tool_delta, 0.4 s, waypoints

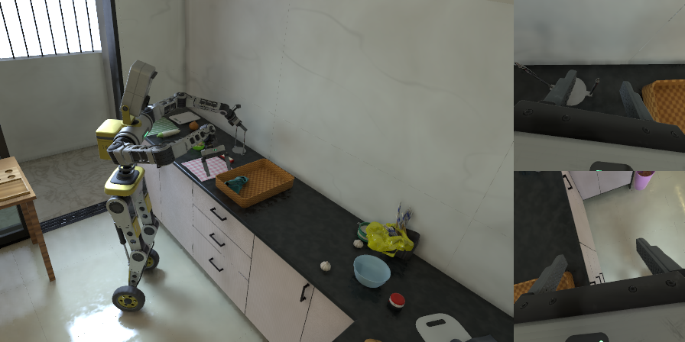R -99 957 1516, 34 82 -46, -80 0 -59, 110. L 3 1059 2272, 63 71 32, 45 0 -89, 70. Base. Camera 1283, 5 53 85, 100 -9 0

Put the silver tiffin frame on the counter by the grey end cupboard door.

L501500528501500499464 B500500500
